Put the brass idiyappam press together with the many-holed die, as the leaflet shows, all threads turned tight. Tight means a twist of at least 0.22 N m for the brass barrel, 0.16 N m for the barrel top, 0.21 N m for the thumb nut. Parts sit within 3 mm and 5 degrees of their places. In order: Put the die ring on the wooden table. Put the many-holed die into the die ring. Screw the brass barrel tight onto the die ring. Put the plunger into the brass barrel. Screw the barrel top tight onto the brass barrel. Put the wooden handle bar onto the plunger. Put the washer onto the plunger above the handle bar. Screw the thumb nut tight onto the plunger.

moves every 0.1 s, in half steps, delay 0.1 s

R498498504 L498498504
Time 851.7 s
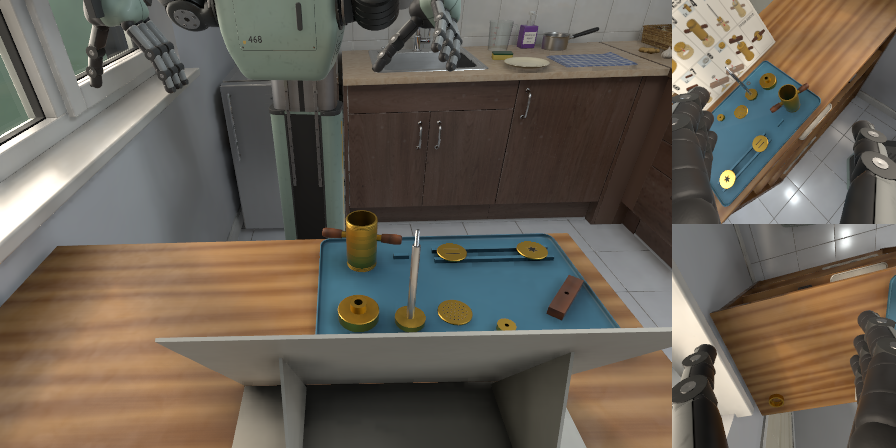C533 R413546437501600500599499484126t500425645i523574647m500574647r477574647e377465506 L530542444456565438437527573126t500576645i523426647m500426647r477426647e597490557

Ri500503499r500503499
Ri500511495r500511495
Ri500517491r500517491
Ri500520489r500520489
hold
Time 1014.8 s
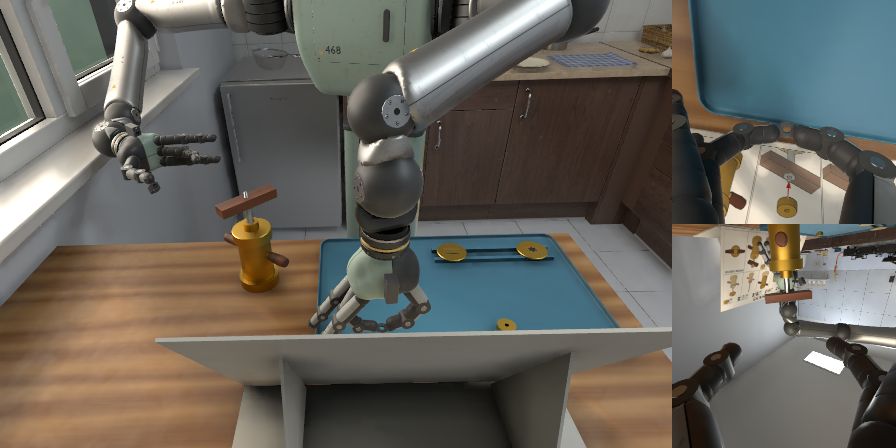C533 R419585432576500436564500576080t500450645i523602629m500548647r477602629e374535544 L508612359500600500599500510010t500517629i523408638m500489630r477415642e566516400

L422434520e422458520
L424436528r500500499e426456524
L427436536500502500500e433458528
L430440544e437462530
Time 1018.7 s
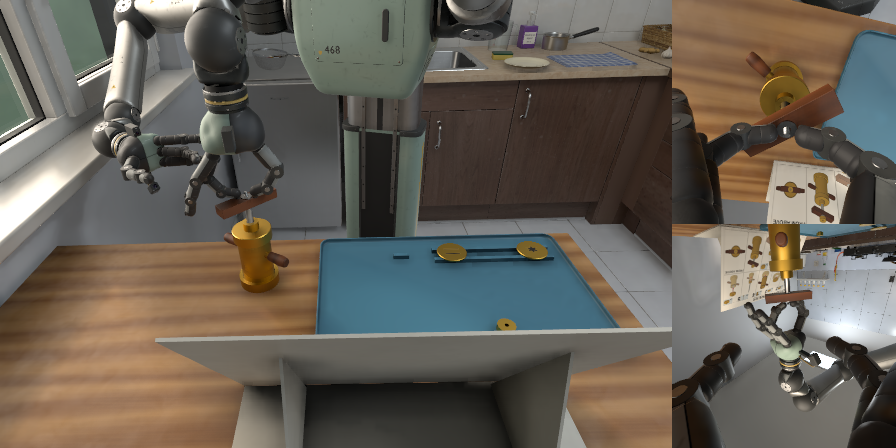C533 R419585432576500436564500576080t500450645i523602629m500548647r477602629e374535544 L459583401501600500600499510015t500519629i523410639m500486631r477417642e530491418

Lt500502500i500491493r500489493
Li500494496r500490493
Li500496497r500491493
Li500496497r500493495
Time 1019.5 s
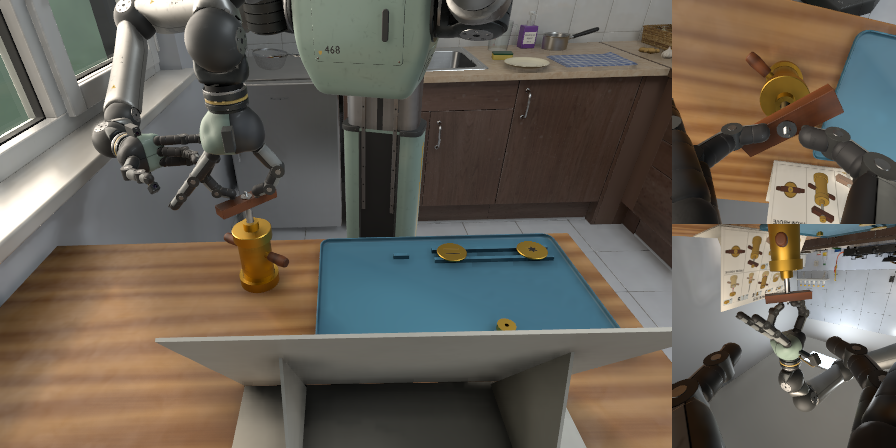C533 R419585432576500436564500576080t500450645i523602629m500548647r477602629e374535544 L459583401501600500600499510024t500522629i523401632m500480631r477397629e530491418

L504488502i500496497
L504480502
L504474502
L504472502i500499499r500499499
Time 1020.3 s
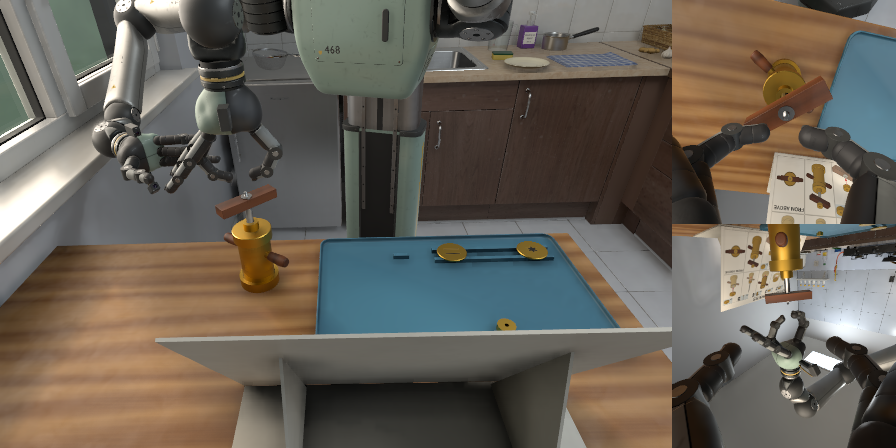C533 R419585432576500436564500576080t500450645i523602629m500548647r477602629e374535544 L459575401501600500600499510024t500522629i523397629m500480631r477399630e531487420

hold
Lt500502502i500502501m500498502r500500499
Lt500513512i500508507m500487511r500506505
Lt500530518i500518513m500467517r500512509
Lt500544515i500524515m500458514r500518511
Lt500543507i500521512m500462507r500520511
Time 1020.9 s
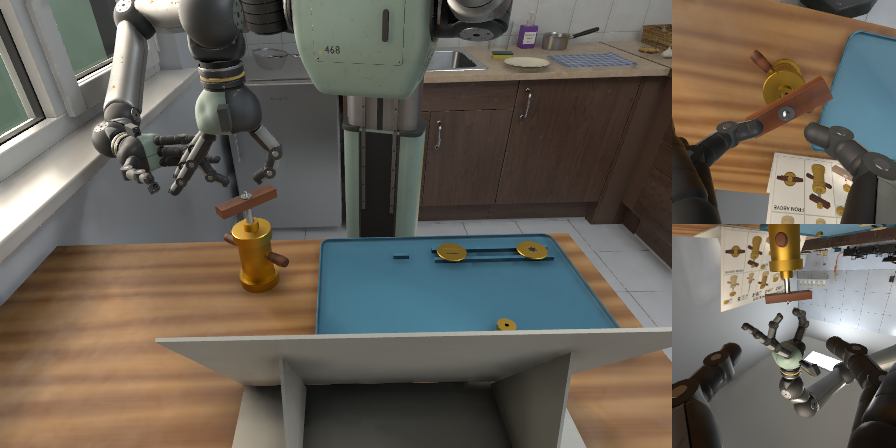C533 R419585432576500436564500576080t500450645i523602629m500548647r477602629e374535544 L459575401501600500600499510046t500532639i523403634m500468641r477405636e531487420

Lt500527501i500514507r500514506
Lt500516497i500507503m500488499
Lm500493498
hold
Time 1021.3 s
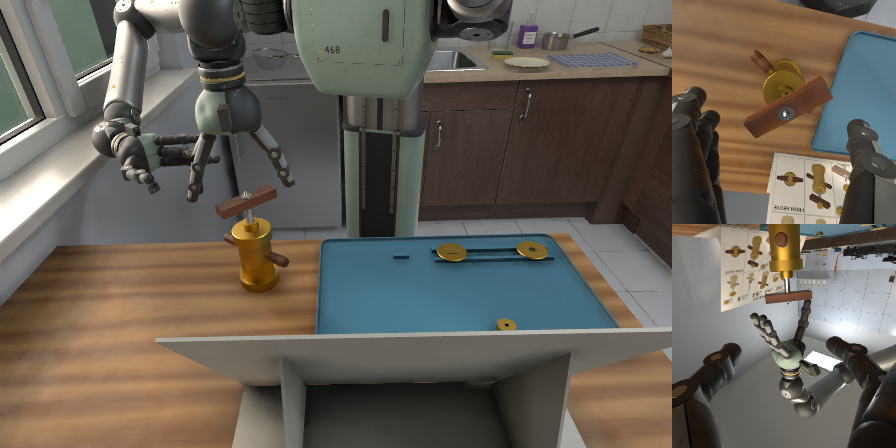C533 R419585432576500436564500576080t500450645i523602629m500548647r477602629e374535544 L459575401501600500600499510124t500572646i523424646m500430648r477427648e531487420

L507492495t500498499i500504500m500502499r500502499
L516482485497502501500t500494500i500507500m500507500r500506500
L533482469496504505500t500491500i500510500m500510500r500509500e529484494
L551490454493506510500t500490500i500510500m500511500r500510500
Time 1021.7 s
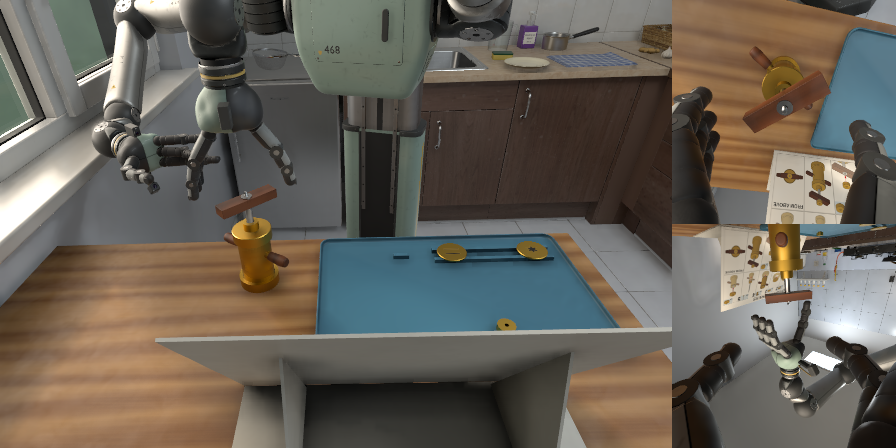C533 R419585432576500436564500576080t500450645i523602629m500548647r477602629e374535544 L460574399501600499600499509124t500572645i523430647m500430647r477430647e532486420

L566502445487508514500t500491499i500511499m500511499r500510499
L575512445481510517500t500492499i500511499m500511499r500510499
L578516449474510521500t500494500i500511500m500511500r500510500e614500470
L578520453470510521500t500494500i500510500m500511500r500511500e614502479
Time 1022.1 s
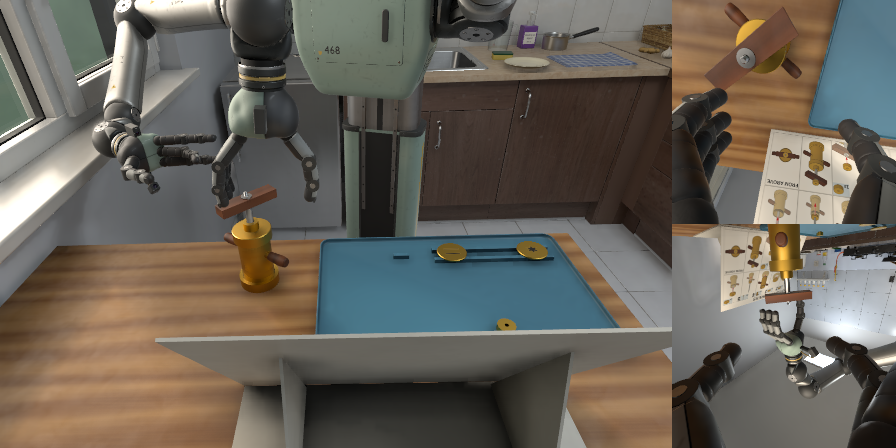C533 R419585432576500436564500576080t500450645i523602629m500548647r477602629e374535544 L473574387492599490600509503099t500561645i523443646m500444646r477442647e551484413

L579522460469510518500t500493499i500511500m500512500r500512500e609510486
L580524463469512514500t500492499i500512500m500512500r500512500e602516491
L581526466470510508500t500491499i500512500m500512500r500511500e586518497
L583528466474510503500t500491500i500512500m500512500r500511500
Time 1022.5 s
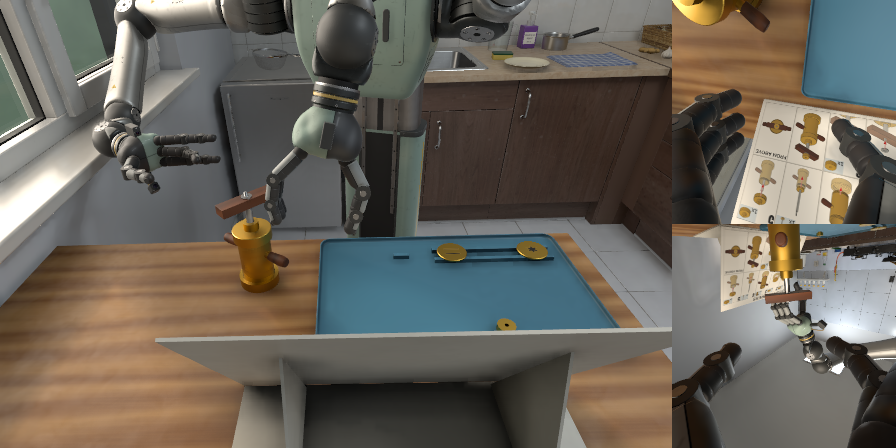C533 R419585432576500436564500576080t500450645i523602629m500548647r477602629e374535544 L490579377477592468597521490079t500554645i523455646m500457646r477455647e576485410

L584530469479510497500t500490500i500512500m500512500r500512500e574540493
L585530472487508489500t500490500i500511500m500506500r500512500e565544494
L586532473494510484500t500490500i500505500m500505500r500505500e560548495
L585532476503510479500t500489500i500505500m500504500r500505500e549538499
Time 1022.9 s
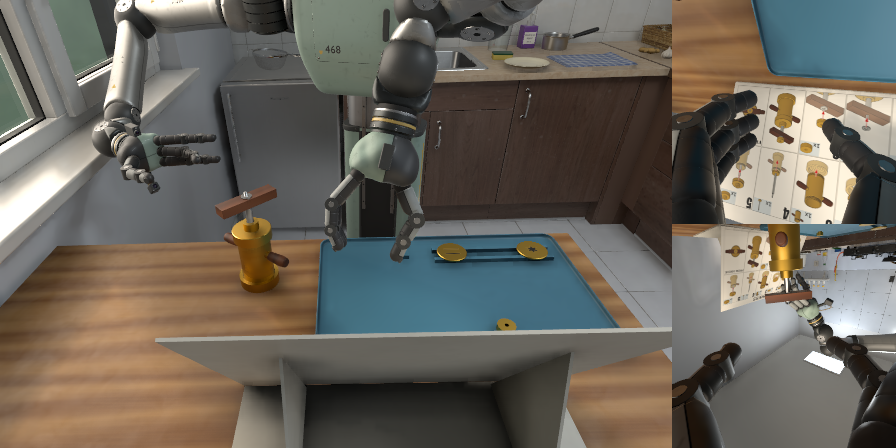C533 R419585432576500436564500576080t500450645i523602629m500548647r477602629e374535544 L508585369477587456597516480057t500545645i523469647m500470646r477468647e593492410

L585532481512510479500t500489500r500503500e537530502
L584532483519510478500i500501500m500499500r500501500e529530500
L587534484526512479500t500497500i500503500m500502500r500503500
L586534488529512481500i500501500m500501500r500501500
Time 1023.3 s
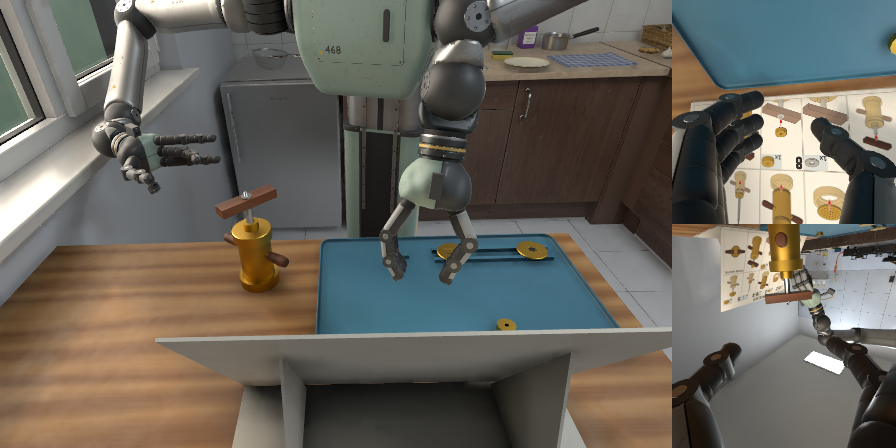C533 R419585432576500436564500576080t500450645i523602629m500548647r477602629e374535544 L527593364487593466596503473043t500534645i523473647m500473646r477472647e603500410

L588536493530510483500t500497500m500501500
L585538499531510486500t500498500r500501500
L581542501527510491500t500495499i500502499m500501499r500503499e512530497
L578546504518510495500t500498500i500499500m500500501r500500499e522540500
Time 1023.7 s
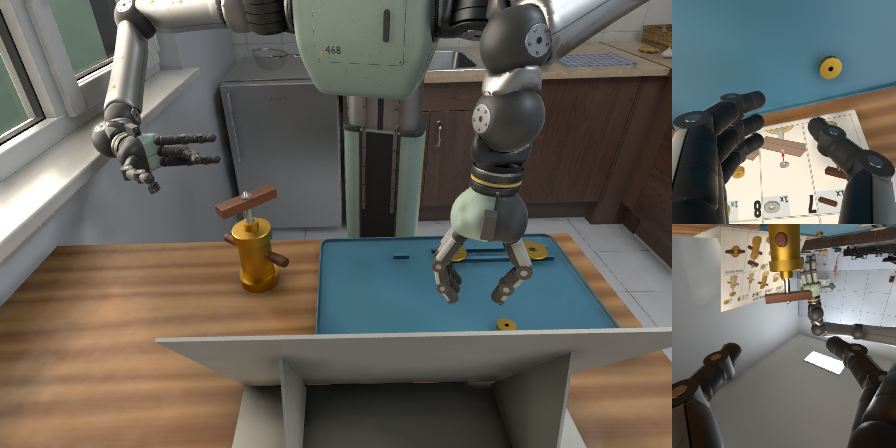C533 R419585432576500436564500576080t500450645i523602629m500548647r477602629e374535544 L546601363497599489593499465040t500532645i523474646m500474646r477474647e606504410

L563544508512508497500i500499500m500501500r500501500e520532501
L539536507505504498500t500496499i500501500m500502500r500501500e509518500
L520524505t500501500i500499500m500499500r500499501
L507510503t500499500m500499500
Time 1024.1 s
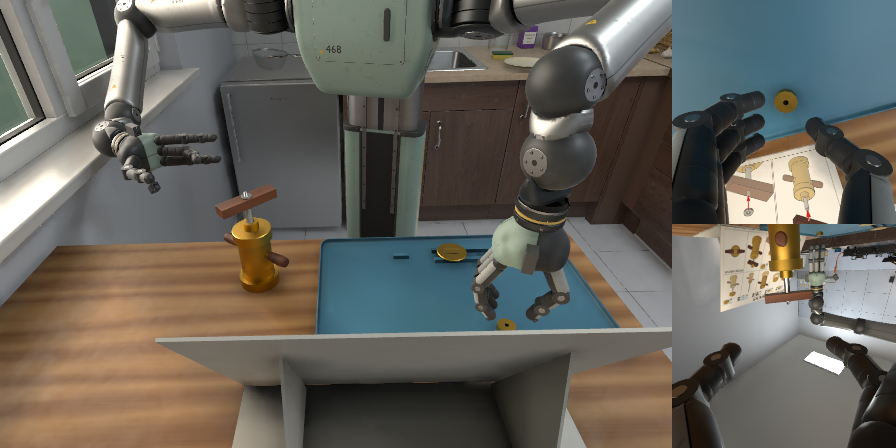C533 R420585432576500436564500576080t500450645i523602629m500548647r477602629e374535544 L559611365499600500591501459037t500529645i523474646m500474646r477475646e611511411

L501502503
Lr500499500
hold
hold
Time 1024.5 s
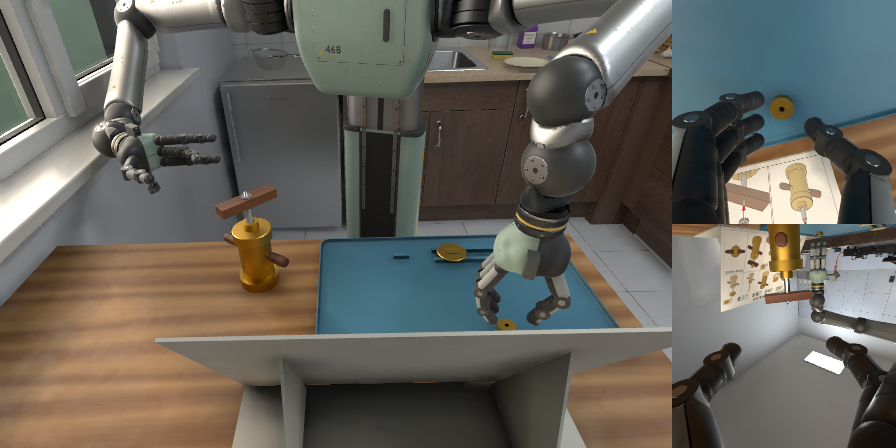C533 R419585432576500436564500576080t500450645i523602629m500548647r477602629e374535544 L560613365500600500591500459037t500528645i523474646m500474646r477474647e611512411

hold
hold
L499498502
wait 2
L501498503
hold
L501502503
L503518504
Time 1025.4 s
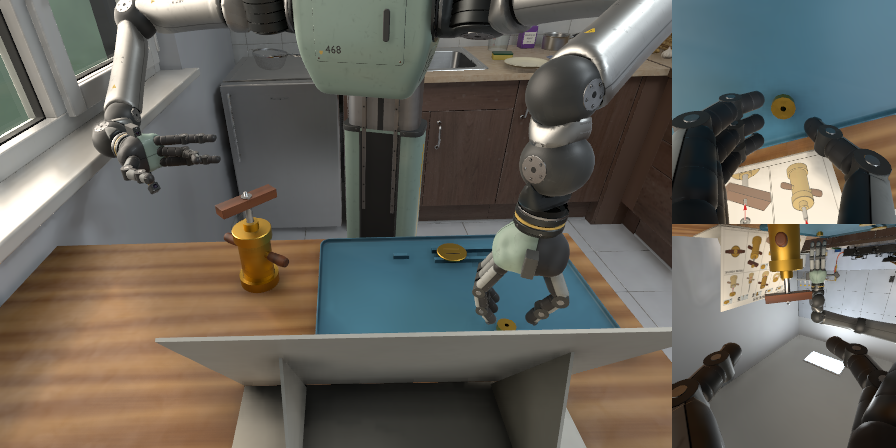C533 R419585432576500436564500576080t500450645i523602629m500548647r477602629e374535544 L559612365500600500591500459037t500528645i523474646m500474646r477474647e611512411

L502534505
L502536505e495526493
L501526503e498528495
L503512504
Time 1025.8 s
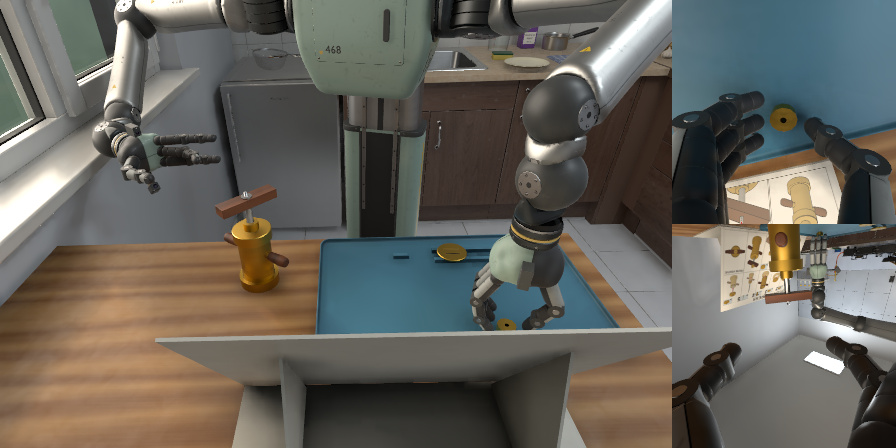C533 R419585432576500436564500576080t500450645i523602629m500548647r477602629e374535544 L559618365500600500591500459037t500528645i523474646m500474646r477474647e611515410

hold
hold
Lt500499500i500501500m500501500r500502500
Lt500496500i500505500m500505500r500505500
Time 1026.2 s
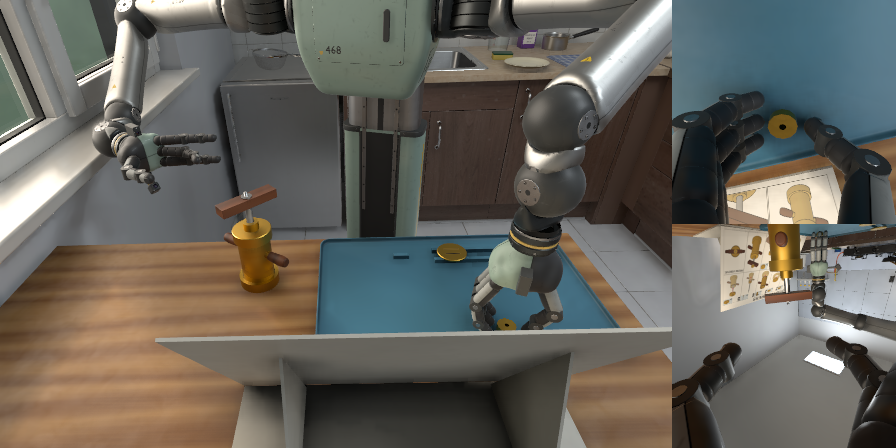C533 R419585432576500436564500576080t500450645i523602629m500548647r477602629e374535544 L560620366500600500591500459037t500528645i523474646m500474646r477474647e611517410

Lt500492500i500508500
Lt500496500i500504500r500505500
Lt500496500i500504500m500505500r500505500
Lt500496500i500504500m500505500r500505500
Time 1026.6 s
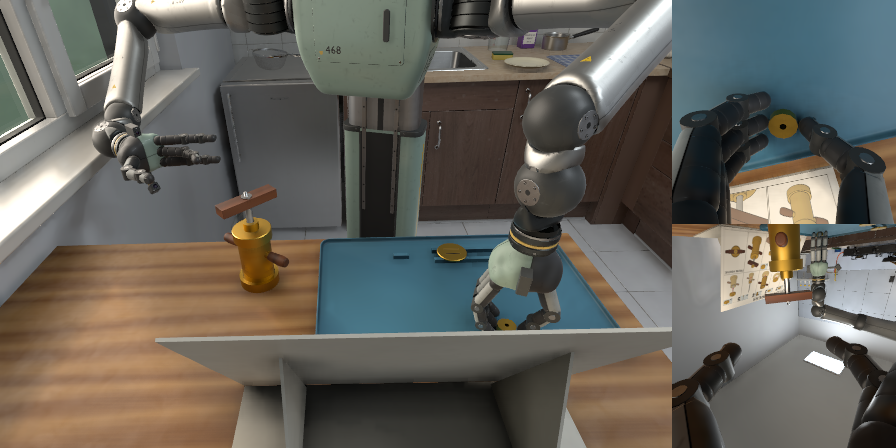C533 R419585432576500436564500576080t500450645i523602629m500548647r477602629e374535544 L560620366500600500591500459027t500523645i523479646m500478646r477479647e611517410

hold
Lt500497499i500501499m500502499r500502499
Lt500488495i500505498m500507497r500506497
Lt500479491i500509497m500512496r500510496
